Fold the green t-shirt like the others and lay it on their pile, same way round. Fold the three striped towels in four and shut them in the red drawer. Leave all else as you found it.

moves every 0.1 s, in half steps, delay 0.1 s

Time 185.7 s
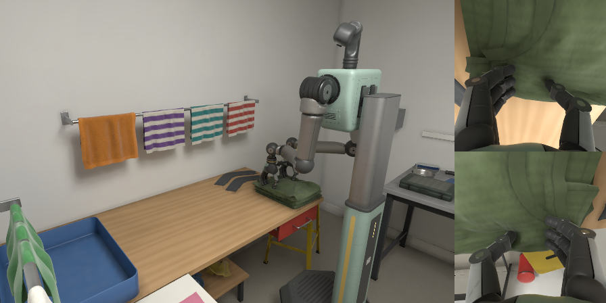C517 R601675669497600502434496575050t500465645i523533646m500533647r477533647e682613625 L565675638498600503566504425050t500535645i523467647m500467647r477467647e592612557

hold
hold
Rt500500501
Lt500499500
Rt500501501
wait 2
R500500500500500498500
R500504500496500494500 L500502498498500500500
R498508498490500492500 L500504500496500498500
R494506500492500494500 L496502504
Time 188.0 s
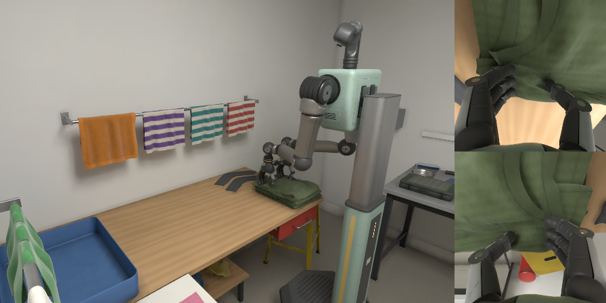C517 R597676673502600497434503575050t500465645i523532647m500533647r477533647e673612628 L562676642499600501566502425051t500536645i523467647m500467647r477467647e592611563

Ri500504500 Lt500498500
Ri500504500
L500500500t500498499
hold
Lt500498499
Ri500503501m500503501 Lt500498499
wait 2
Ri500502501
Rm500503500 Lt500499500
R502490500502498500500t500501501 L502486498
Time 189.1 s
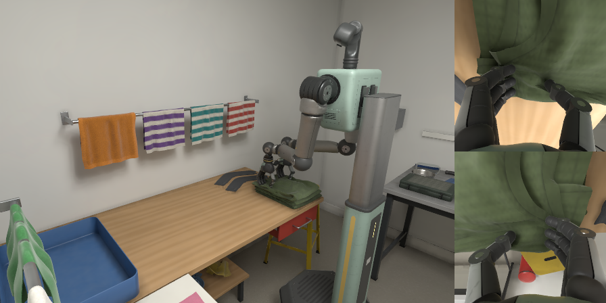C517 R597676673502600497434503575050t500465645i523534647m500533647r477533647e673612629 L562676642499600502566502425049t500534644i523467647m500467647r477467647e592611563

R504474500504498504500i500502500 L502468498502500502500
R504460498508500506500r500501500 L502454498504500504500t500500501
R506450496510500508500t500499500i500500499m500500499 L504448494504498504500t500502500i500499500m500499500
R508442496510500510500t500498500m500499500 L504442494508500508500t500503500i500498500m500498500r500498500
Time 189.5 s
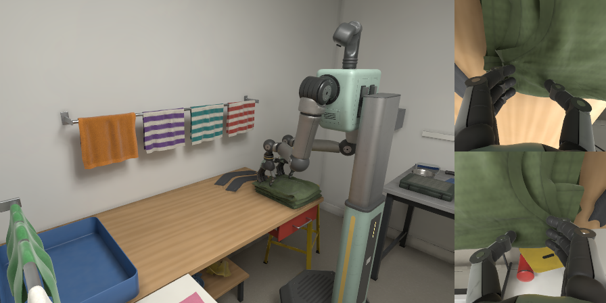C517 R597672673499600500434499575052t500466645i523535647m500535647r477534647e676612629 L562670642498600503566504425049t500534645i523467647m500467647r477467647e586611560

R508440496512500512500i500499500 L502440496512500512500t500501500i500499500m500499500r500499500
R508438498516500514500t500496499i500502500m500502500r500502499 L500438496514500514500t500504500i500497500m500496500r500497500
R510438500516500514500t500499500i500499500m500499500r500500499 L502436496516500514500t500501500i500499500m500499500r500499500
R510438504516500516500t500496500i500503500m500503500r500503500 L502436496516500514500t500505500i500496500m500496500r500496500
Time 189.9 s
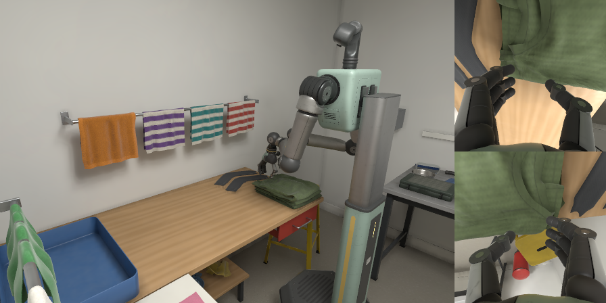C517 R599658673491599511434486574053t500464645i523535647m500535647r477535647e686612631 L562657641489599512565516426052t500536645i523466647m500466647r477466647e573610553

R510436506516500516500t500499500i500501500m500501500r500501500 L502436496516500514500t500501500i500499500m500499500r500499500
R510440504516500514500t500496500i500504500m500504500r500504500 L502442496516500514500t500504500i500496500m500496500r500496500
R510444506516500514500t500499500i500501500m500501500r500501500 L500446496516500514500t500501500i500499500m500499500r500499500
R510450508514500514500t500496500i500504500m500504500r500504500 L500452498514500512500t500504500i500496500m500496500r500496500
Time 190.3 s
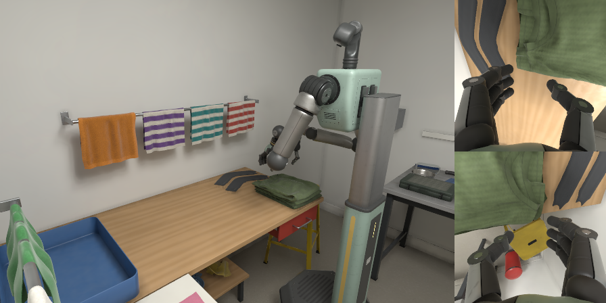C517 R600645674480595523437469571057t500462645i523537647m500537647r477537646e697610638 L562644641479595524563532429057t500538645i523463646m500463647r477463647e557604548

R510454506512500512500t500499500i500501500m500501500r500501500 L502458498512500510500t500501500i500499500m500499500r500499500
R508462506512500510500t500496500i500504500m500504500r500504500 L502466498510500510500t500504500i500496500m500496500r500496500e450464507
R506468506510500510500t500495500i500504500m500504500r500504500 L502472498508500508500t500504500i500496500m500496500r500496500e456468507
R506480504t500496500 L502482498506500504500e478484502
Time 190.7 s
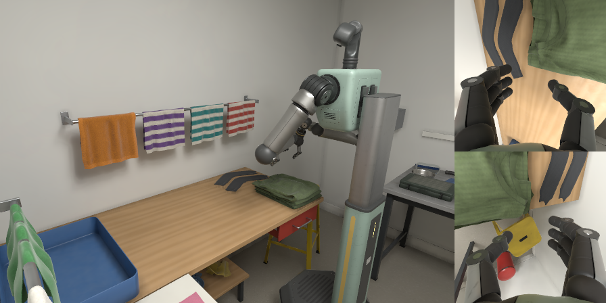C517 R602634676471590533440456567062t500460645i523539647m500539647r477539646e705606648 L561634641471590533559544433062t500541645i523461646m500461647r477461647e544596548

R504492500502500502500 Le494496500
hold
Lt500501500
hold
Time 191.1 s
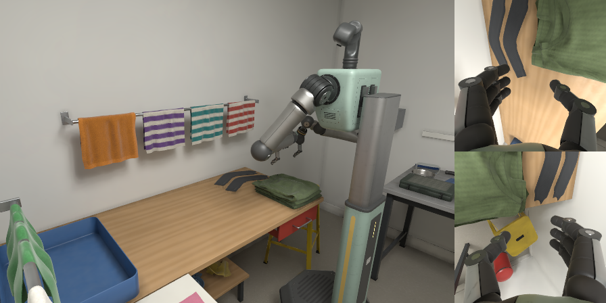C517 R603632677469588535441453566069t500456645i523542647m500543647r477542646e707605650 L561632641469588536559547434069t500544645i523457646m500457647r477457647e540593549

Le514510488
Le528520472
Le534524466
Le536524468
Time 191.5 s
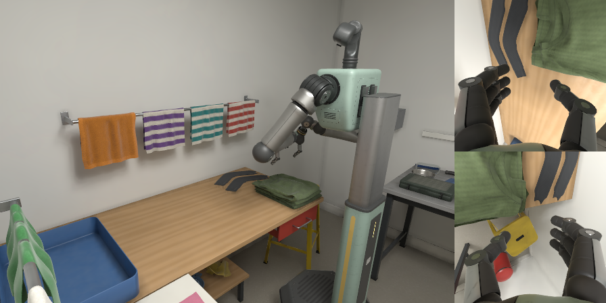C517 R603632677469588535441453566069t500456645i523543647m500543647r477542646e707605650 L561632641469588535559547434069t500544645i523457646m500457647r477457647e543595546

Le538524472
Le538522474
Le538520478
Le538518482
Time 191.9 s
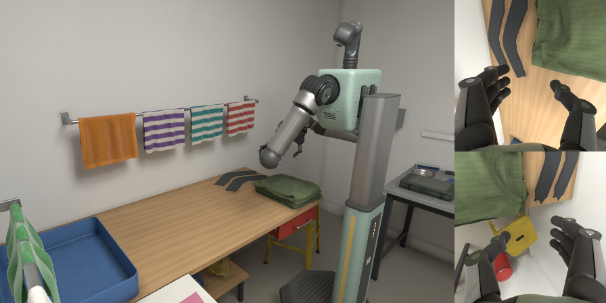C517 R603632677469588535441453566069t500456645i523543647m500543647r477542646e707605650 L561632641469588535559547434069t500544645i523457646m500457647r477457647e550600539

Le540518483
L504498500e540518487
Le540516491
L502498498500502500500e542516495
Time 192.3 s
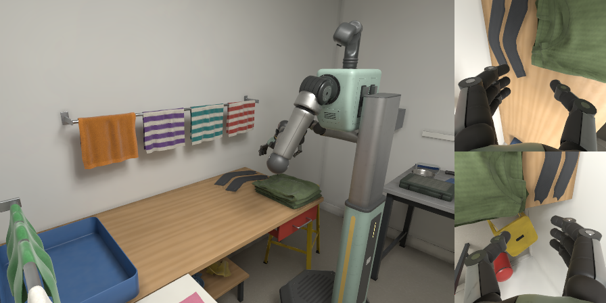C517 R603632677469588535441453566069t500456645i523543647m500543647r477542646e707605650 L561632641469588535559547434069t500544645i523457646m500457647r477457647e558604535

Le542516497
Le542516503
Le542514507
Le542514511
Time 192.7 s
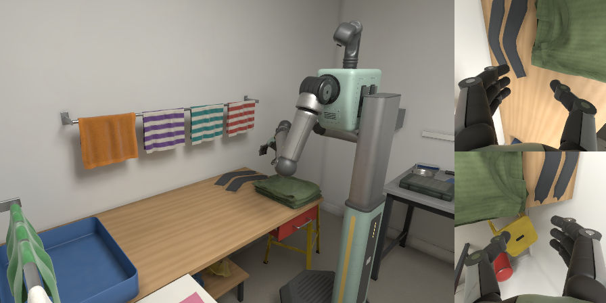C517 R603632677469588535441453566069t500456645i523543647m500543647r477542646e707605650 L561632641469588535558547434069t500544645i523457646m500457647r477457647e567607535

Le542514515
Le540512517
hold
hold
